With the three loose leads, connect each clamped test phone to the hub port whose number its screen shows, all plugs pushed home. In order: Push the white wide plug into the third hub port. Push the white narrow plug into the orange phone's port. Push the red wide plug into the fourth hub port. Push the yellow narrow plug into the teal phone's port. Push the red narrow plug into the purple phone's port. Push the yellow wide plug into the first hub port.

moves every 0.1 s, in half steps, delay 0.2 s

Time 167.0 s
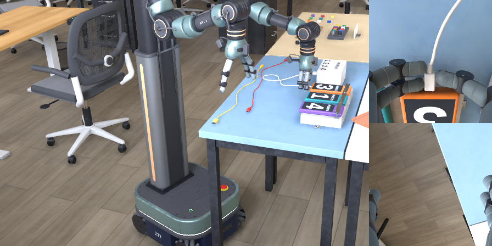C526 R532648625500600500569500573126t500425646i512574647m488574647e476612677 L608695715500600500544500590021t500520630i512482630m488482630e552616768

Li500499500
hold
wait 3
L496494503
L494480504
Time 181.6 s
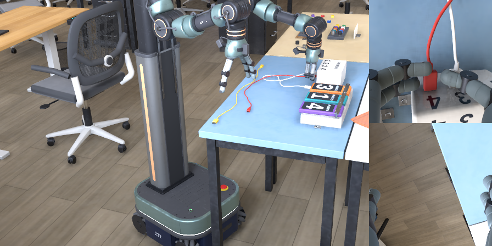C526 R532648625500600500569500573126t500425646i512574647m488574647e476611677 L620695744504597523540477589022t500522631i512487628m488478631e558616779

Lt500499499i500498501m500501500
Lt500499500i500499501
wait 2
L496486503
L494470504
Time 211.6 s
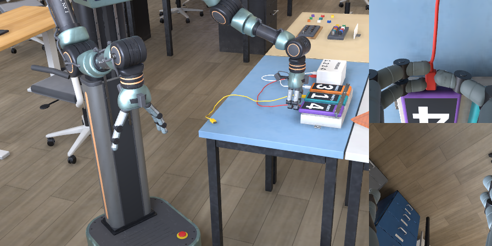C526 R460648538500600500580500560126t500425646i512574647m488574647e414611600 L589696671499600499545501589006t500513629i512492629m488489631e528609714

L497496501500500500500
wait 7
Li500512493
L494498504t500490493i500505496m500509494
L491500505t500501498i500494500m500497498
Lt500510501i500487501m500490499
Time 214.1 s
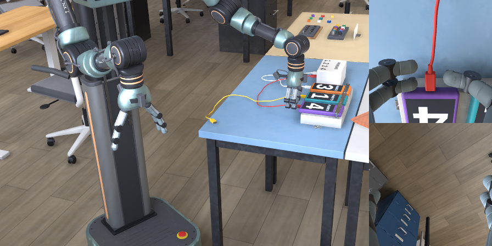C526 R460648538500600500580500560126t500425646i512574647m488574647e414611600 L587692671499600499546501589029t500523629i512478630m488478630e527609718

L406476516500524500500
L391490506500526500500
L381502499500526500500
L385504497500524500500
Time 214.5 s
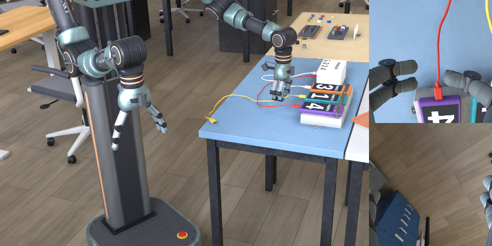C526 R460647539500600500580500560126t500425646i512574647m488574647e414611600 L571687674499600500559500581029t500523629i512478630m488478630e519610732

L381508495500524500500
L386508493500524500500
L384508492499526502500
L382508493500526500500
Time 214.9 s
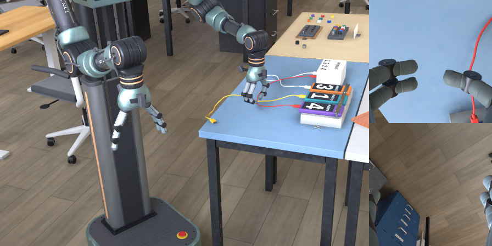C526 R460648538500600500580500560126t500425646i512574647m488574647e414611599 L547689673500600500572500570029t500523629i512478630m488478630e504613738

L382508493500526500500
L384510494502524501500
L394516495502524501500
L408522494500524500500
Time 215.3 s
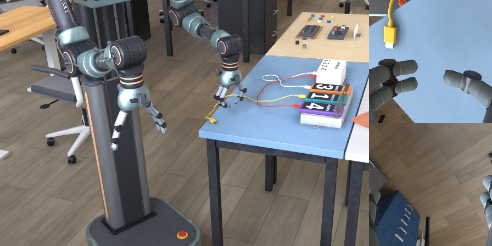C526 R460647538500600500580500560126t500425646i512574647m488574647e414611599 L524691672500600500583500555029t500523629i512478630m488478630e480617736

L437530497500522500500
L462536500500518500500
L485524499
L496508500
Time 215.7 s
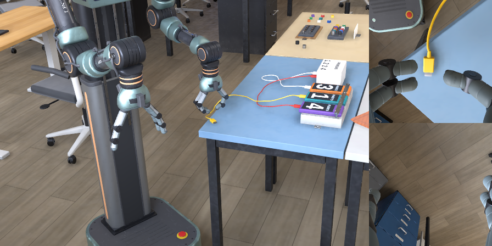C526 R459648538500600500580500560126t500425646i512574647m488574647e414611599 L510697671500600501591500542029t500523629i512478630m488478630e464616732

hold
hold
L505518503498502499500t500499500
L508536502t500497499i500502500m500502500
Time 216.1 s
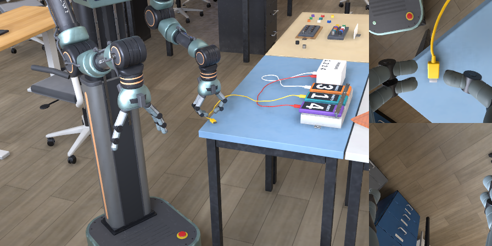C526 R460648538500600500580500560126t500425646i512574647m488574647e414611599 L509698671500600501591500541029t500523629i512478630m488478630e463616731

L508540502t500499500
L504530500t500498499
L499516502t500495498i500504499m500503499
Lt500500501i500500501m500500501
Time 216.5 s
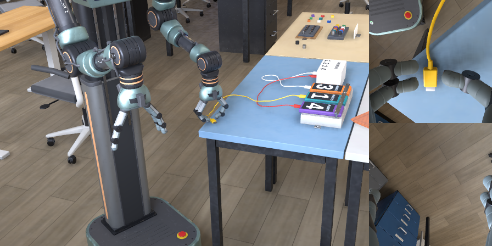C526 R460648538500600500580500560126t500425646i512574647m488574647e414611599 L511706671500600500592500540025t500522629i512479630m488479630e466617730

Lt500502501i500499501m500499501
hold
Lt500497501i500503501m500503501
Li500504501m500504501
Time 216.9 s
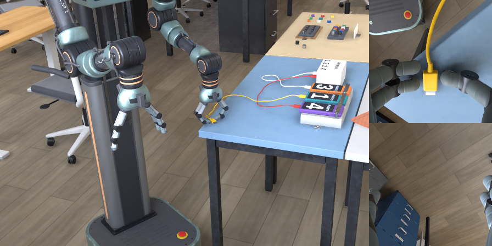C526 R459648538500600500580500560126t500425646i512574647m488574647e414611599 L510706671500600500592500540024t500521629i512480630m488480630e466617730

Lt500495500i500505500m500505500
Lt500496500i500505500m500505500
Li500505500m500505500
Lt500502500i500505500m500500501
Li500505500m500499500
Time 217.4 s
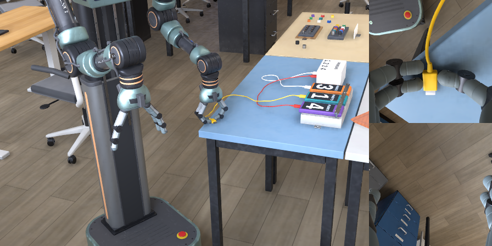C526 R459648538500600500580500560126t500425646i512574647m488574647e414611599 L510706671500600500592500540013t500516629i512486630m488485630e466617730

Li500505500
Li500505500
Lt500497499i500502499m500502499
Lt500489495i500506496m500508496
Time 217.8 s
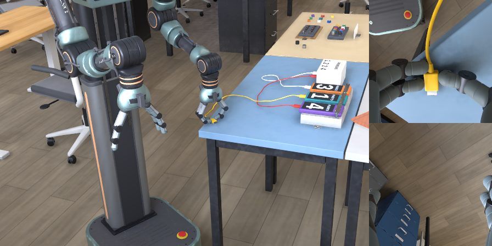C526 R459648538500600500580500560126t500425646i512574647m488574647e414611599 L510706671500600500592500540013t500518629i512491630m488485630e466617730

Lt500483491i500511493m500513494
L501498503t500483490i500513492m500513493
L499486502m500514493
L499472502t500483490
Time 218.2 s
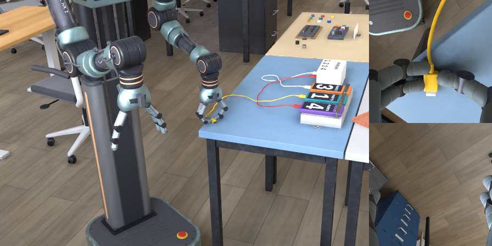C526 R460648538500600500580500560126t500425646i512574647m488574647e414611599 L511706671500600500592500540009t500515629i512492630m488487630e466617730

L500454500
L499440502t500483489i500513492
L500426500
L499420502
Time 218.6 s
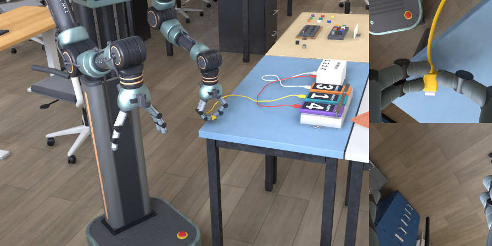C526 R460648538500600500580500560126t500425646i512574647m488574647e414611599 L511700671500600500592500540008t500515629i512492630m488486630e465616732

L499422502
L499432502
L499448502
L499464502
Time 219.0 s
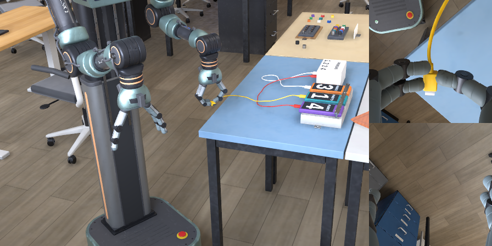C526 R460648538500600500580500560126t500425646i512574647m488574647e414611599 L511684671500600500592500540008t500515629i512492630m488486630e464615735

L500480500
hold
hold
hold
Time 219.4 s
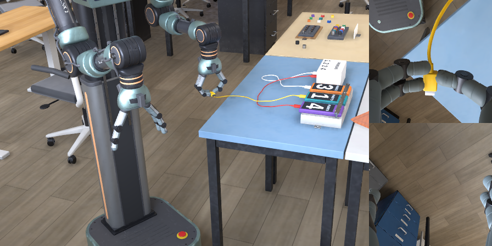C526 R460648538500600500580500560126t500425646i512574647m488574647e414611599 L511678671500600500592500540008t500515629i512492630m488486630e464615735

hold
hold
L497500501
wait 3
B499503500
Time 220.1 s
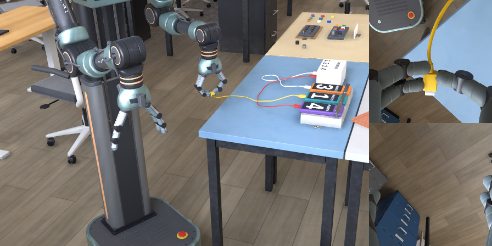C526 R460648538500600500580500560126t500425646i512574647m488574647e414611599 L511678671500600500592500540008t500515629i512492630m488486630e464615735

B496510502
B492522504
B488534506
L505500509497500501500 B483546507
L506502510 B480554508
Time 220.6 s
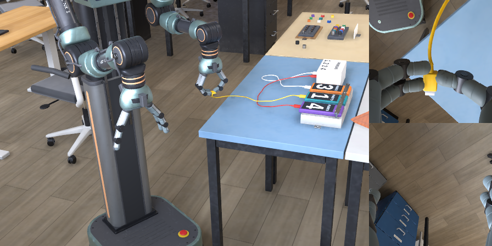C526 R463648542500600501580499560126t500425646i512574647m488574647e419611606 L513678675500600501591499541008t500515629i512492630m488486630e468615742

B478559509
B477563510
B476564511
B476563511
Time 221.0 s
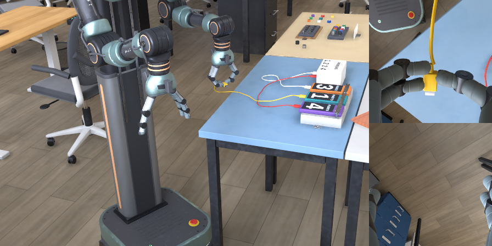C526 R480647565500600500578500562126t500425646i512574647m488574647e435611627 L527678699500600499590500543008t500515629i512492630m488486630e480614765

B478559510
B480554509
B483546507
B486537506
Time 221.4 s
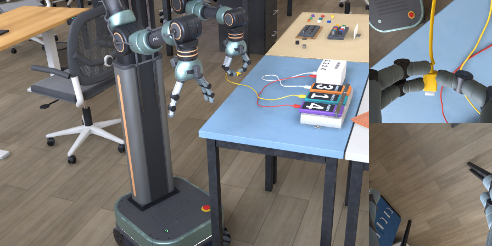C526 R498647590500600500576500565126t500425646i512574647m488574647e451611650 L541678725500600499589500546008t500515629i512492630m488486630e492615788

B491525504
B495513503
hold
hold
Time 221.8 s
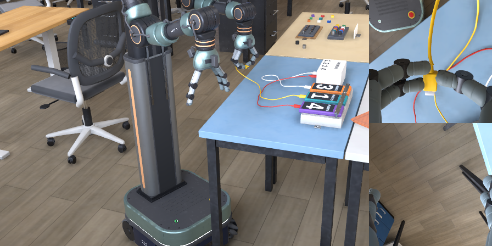C526 R508647604500600500575501566126t500425646i512574647m488574647e458611660 L549678739500600499588501547008t500515629i512492630m488486630e497615799

hold
hold
hold
hold
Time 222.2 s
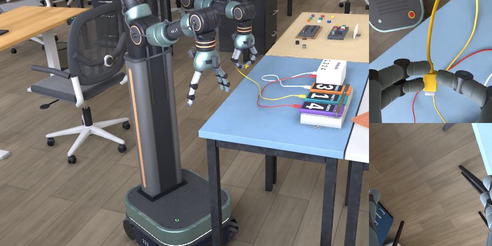C526 R507648602500600500575500566126t500425646i512574647m488574647e458611660 L548678738500600500588500547008t500515629i512492630m488486630e497615799

hold
hold
hold
hold
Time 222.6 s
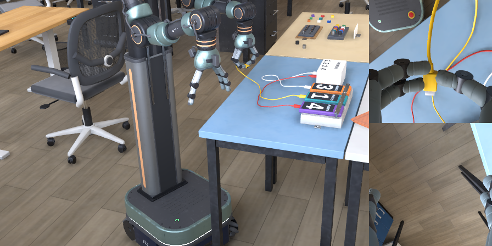C526 R508648603500600500575500566126t500425646i512574647m488574647e458611661 L549678739500600499588500547008t500515629i512492630m488486630e497615800

L513500510500498500500
L530504521500496500500
L550508530500488500500
L563510536500482500500
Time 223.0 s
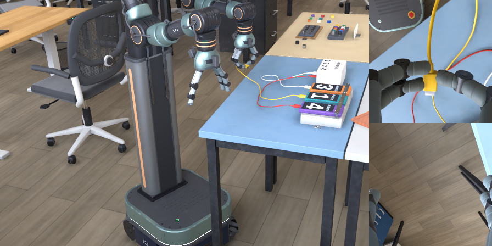C526 R508648603500600500575500566126t500425646i512574647m488574647e458611660 L550678740500600500588500548008t500515629i512492630m488486630e502614803

L574512544500480500500
L585514549500478500500
L591514551500478500500
L592514554500478500500
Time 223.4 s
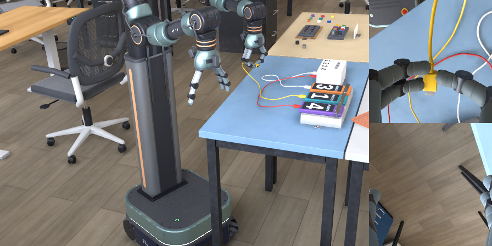C526 R508648603500600500575500566126t500425646i512574647m488574647e458611660 L564681747500600500582500558008t500515629i512492630m488486630e524610815

L590514553500478500500
L589514551499478497500
L589514551499480497500
L586514552500480500500
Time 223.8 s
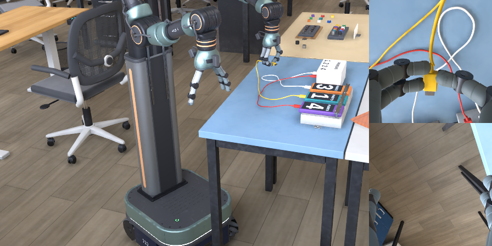C526 R508648603500600500575500566126t500425646i512574647m488574647e458611660 L583684758499600500571500570008t500515629i512492630m488486630e544599822

L589516551500480500500
L591518545501480498500
L589524535501478498500
L589528526501478498500
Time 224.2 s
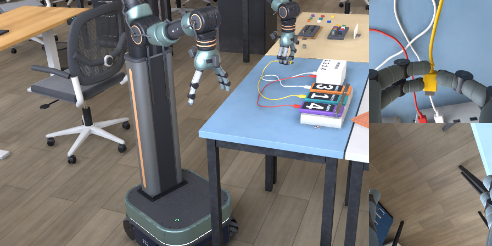C526 R508647603500600500575500566126t500425646i512574647m488574647e458611660 L602688768500600500560501580008t500515629i512492630m488486630e554595821

L573530505500480500500
L560528486500480500500
L542518480501486498500
L530506483
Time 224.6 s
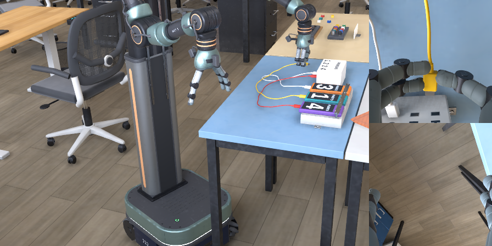C526 R508647603500600500575500566126t500425646i512574647m488574647e458611661 L619694772499600499547501588008t500515629i512492630m488486630e559602808

L515498492
hold
hold
hold
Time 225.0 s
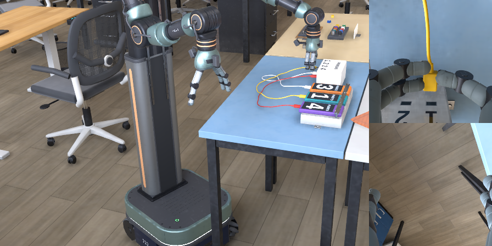C526 R508648603500600500575500566126t500425646i512574647m488574647e458611661 L625696769500600500543500590008t500515629i512492630m488486630e561604803

hold
hold
L498496499
hold
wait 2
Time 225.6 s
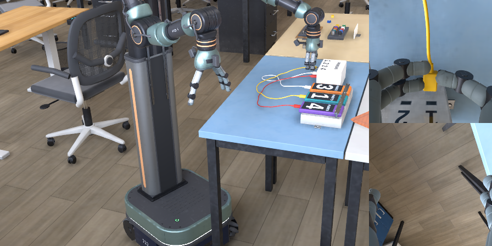C526 R508648603500600500575500566126t500425646i512574647m488574647e458611661 L625696769500600500543500590008t500515629i512492630m488486630e561604803

L500496500499498502500
L504494500498496504500
L509494500498496504500
L508496497
L507498494
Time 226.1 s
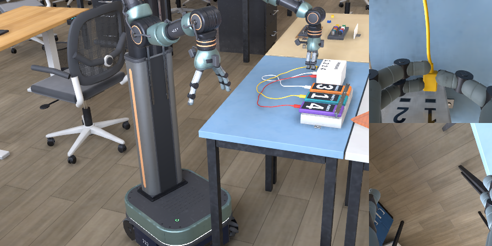C526 R508648603500600500575500566126t500425646i512574647m488574647e458611661 L627695769498600499541502591008t500515629i512492630m488486630e563603802

L506498496
L508496497
L509496495
L509496495
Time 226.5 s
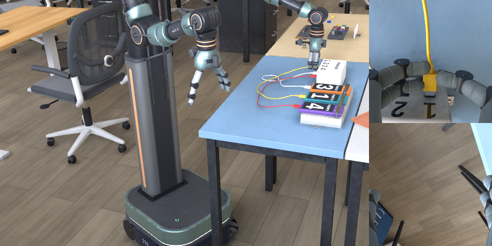C526 R508648603500600500575500566126t500425646i512574647m488574647e458611661 L629695768498600499541502591008t500515629i512492630m488486630e564604799

L511494494
L515494492
L518494491
L520494490
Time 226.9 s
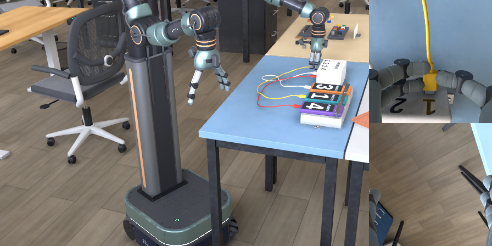C526 R508647603500600500575500566126t500425646i512574647m488574647e458611661 L629695768497600499541502591008t500515629i512492630m488486630e565604797

L523492489
L526492488
L526492488
L526492486
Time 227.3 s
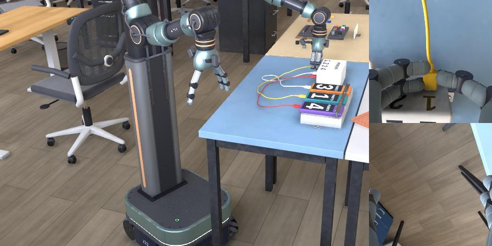C526 R508647603500600500575500566126t500425646i512574647m488574647e458611660 L631695767497600500541502591008t500515629i512492630m488486631e566604794

L531490486
L500498500499500497500
hold
Li500514492m500516491
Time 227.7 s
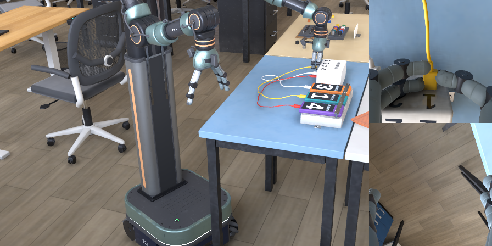C526 R507647603500600500575500566126t500425646i512574647m488574647e458611660 L631695767498600499541501591008t500515629i512492630m488486631e566604794

hold
hold
hold
L501494498499500497500
